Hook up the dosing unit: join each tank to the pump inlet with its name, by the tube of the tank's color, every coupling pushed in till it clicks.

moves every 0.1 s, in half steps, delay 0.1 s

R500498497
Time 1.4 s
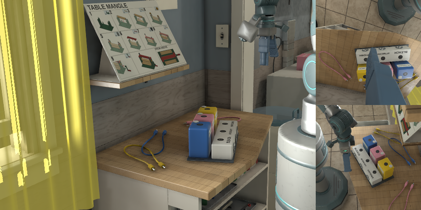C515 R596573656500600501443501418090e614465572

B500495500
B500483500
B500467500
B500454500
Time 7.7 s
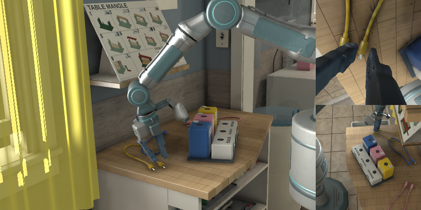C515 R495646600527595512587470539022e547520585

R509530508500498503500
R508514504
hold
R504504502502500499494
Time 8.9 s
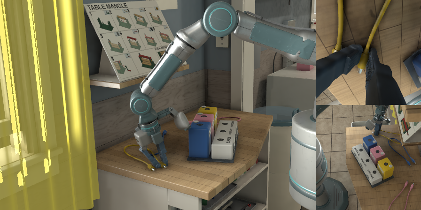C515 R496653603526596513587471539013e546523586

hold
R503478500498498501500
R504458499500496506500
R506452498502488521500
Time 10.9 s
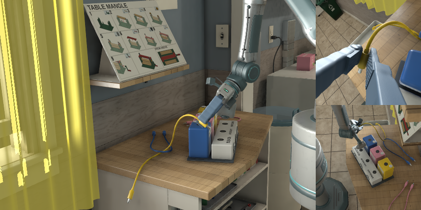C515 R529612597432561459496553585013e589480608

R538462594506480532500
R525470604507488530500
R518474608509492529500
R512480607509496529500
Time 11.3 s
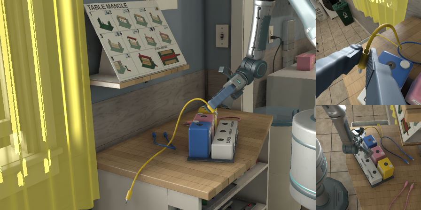C515 R537604617426546451473546584013e600482625

R510482607512498529500
R505486608512500529500
R505488608510500531500
R504492610509500532500
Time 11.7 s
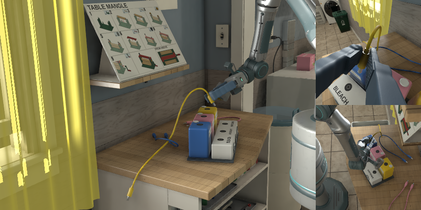C515 R539601640419533452462533587013e606489638

R502494608510500533500
R501500607511502535500
R500506602513504537500
R500514589511502535500
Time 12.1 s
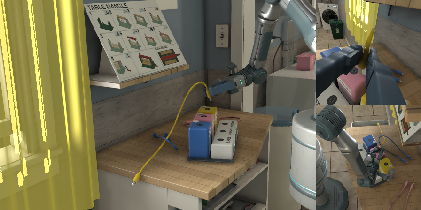C515 R539601663413516453455516588013e610503652

R500522574510502533500
R498530547507502523500
R499532524504502515500
R500520506
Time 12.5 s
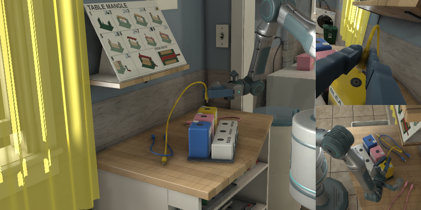C515 R539607677411502454454501589013e611520664

hold
hold
hold
R500498497
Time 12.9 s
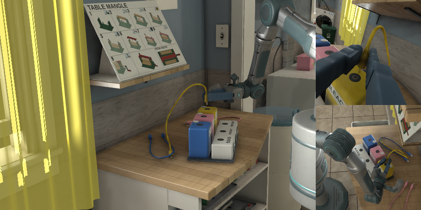C515 R539609678411500454454500589013e610524665

hold
R499498496
R498498494
hold
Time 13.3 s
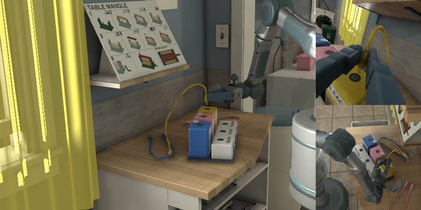C515 R539609678411500454454500589013e610524665

hold
hold
hold
hold
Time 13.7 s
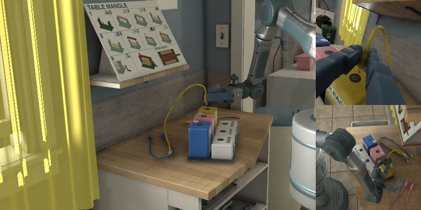C515 R539609678411500454454500589013e610524665

hold
R503500495
R504506492
R505510490
R504512492
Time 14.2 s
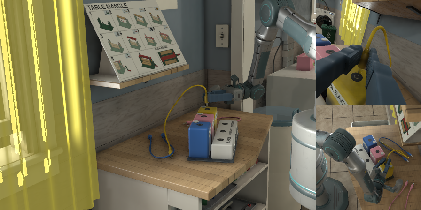C515 R539610677411500454454500589013e610524665

R503512495
R500512497
R500514497
R500516497
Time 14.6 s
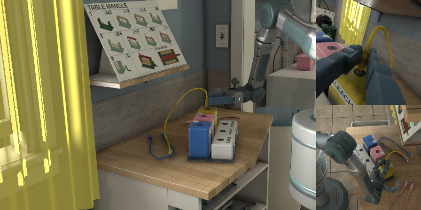C515 R540613677411500454454500589013e610527666

R500512497
R500506497500500500500
hold
hold
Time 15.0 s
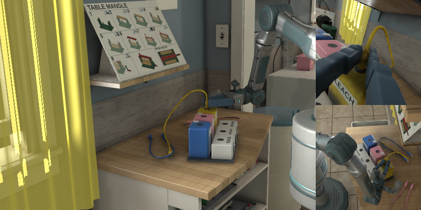C515 R540615677411500454454500589013e610529667

R499500496502500499510
R497498497502500499505
R496494495
R496492493500500500477
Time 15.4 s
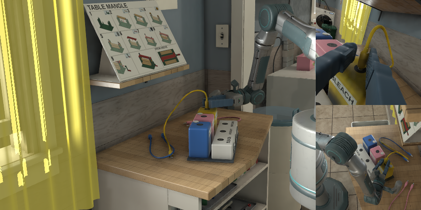C515 R539615677411500454454500589020e610529667

hold
hold
hold
R499498496
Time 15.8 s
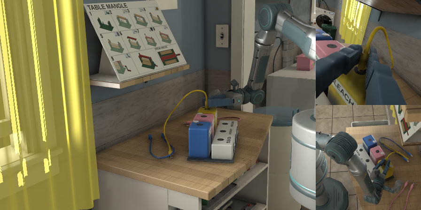C515 R539615676411500454454500589013e609528667

R499504496
R499514496
R499524496
R499530496
hold
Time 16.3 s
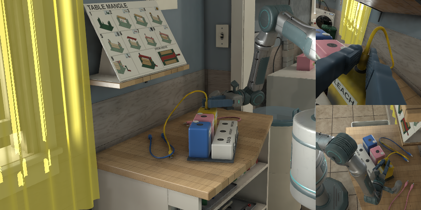C515 R539616676411499454454500589013e609530667

R499518496
R499510496
R499502496
R499498496
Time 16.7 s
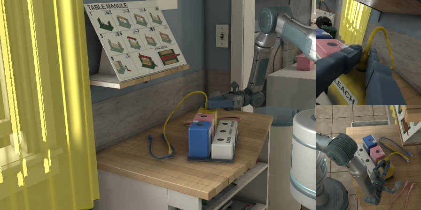C515 R539616676411498454454500589013e609531668

R499496496
R499496496502500499500
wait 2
R499496496502500499510
R502496499502500499508
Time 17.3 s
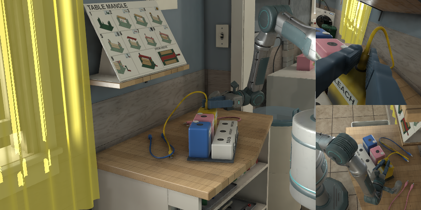C515 R539616676411499454454500589013e609530667

R519494510
R538488523499502498500
R543486535490516495500
R534486540481530490500
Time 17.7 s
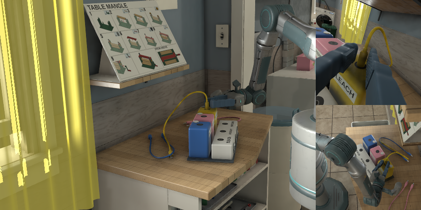C515 R543615679411500454454500589021e612529668

R522488542476540487500
R512492545473546484500
R503496544470548483500
R498498544470548483500
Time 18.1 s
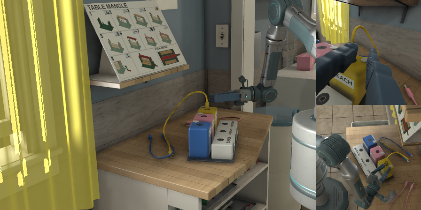C515 R548613688402503480481519596021e619523667

R494500542470548483500
R492500541470548483500
R490502540470548483500
R487504537470548483500
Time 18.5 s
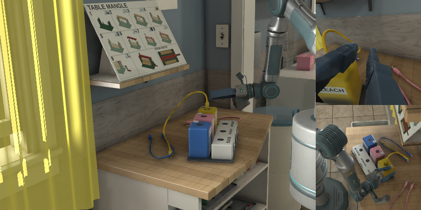C515 R547613698402514513518540590021e617513662

R486506536467548483500
R486506536467548483500
R486508536469546485500
R486508533469546485500
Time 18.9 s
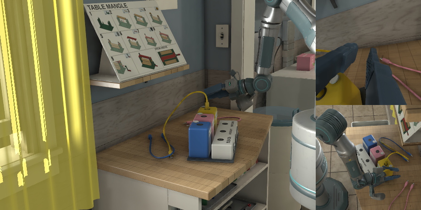C515 R544615707414532540551555566021e610504653

R485508531466546484500
R482508528464546486500
R481510524463544484500
R481510521460542484500
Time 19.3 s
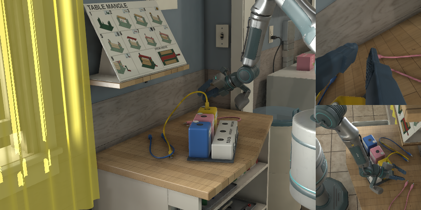C515 R540618714434552555573561530021e602497644

R481508518459540485500
R482508516457538487500
R483510514457538484500
R485512510459538480500
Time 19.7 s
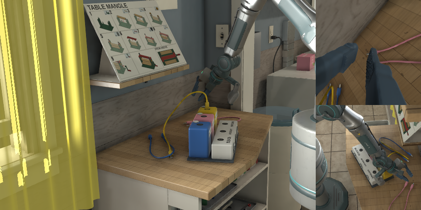C515 R536620719457574552582556489021e596495638

R484512506460538481500
R487512503462540480500
R486514499463542481500
R485516494465542483500
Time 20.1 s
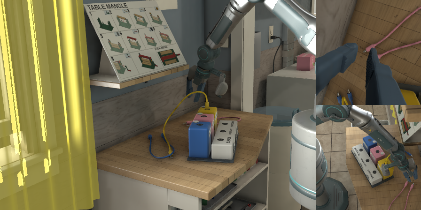C515 R532623721481592536580535451021e589502640

R485520489461542485500
R483524483460542487500
R483528480461542488500
R483530477464540489500
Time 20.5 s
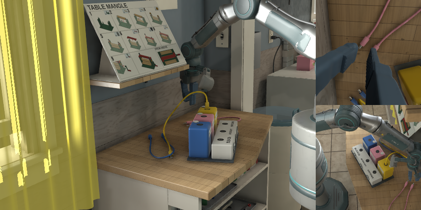C515 R529628720500599511562509422021e581518647

R486532478467536492500
R489534478471532493500
R496534480478524495500
R501532483487514498500
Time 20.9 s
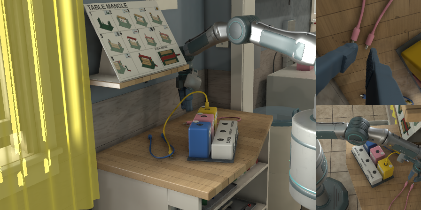C515 R525635716507599485538484409021e577541654

R504518489494506500500
hold
hold
hold
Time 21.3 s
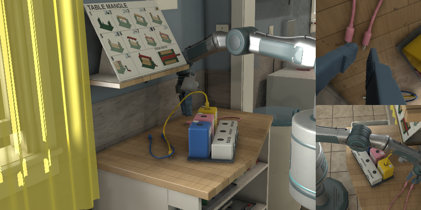C515 R525640714507597478532477408021e577549655

hold
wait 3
R519512497496500498500
R533530498490500495500
R536546496490502495500
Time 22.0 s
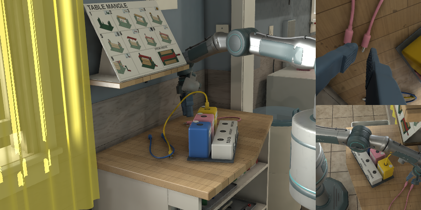C515 R528642714508597476531475408021e577550656

R526550491493502498500
R518540487497500500500
R511530488
R505514490
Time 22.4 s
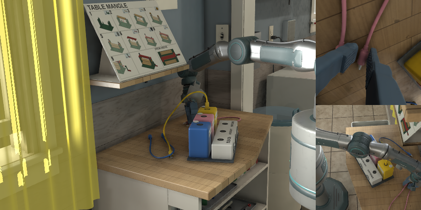C515 R532652713509596472531471409021e579559658

hold
R504504492500500500495
hold
hold
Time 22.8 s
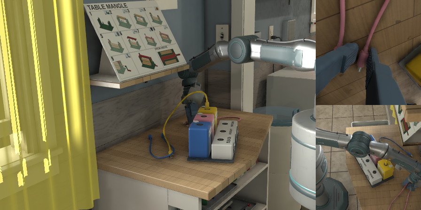C515 R532653713509596473531472409019e579558658

hold
R502498496500500500492
R502498496500500500492
R502498496500500500493
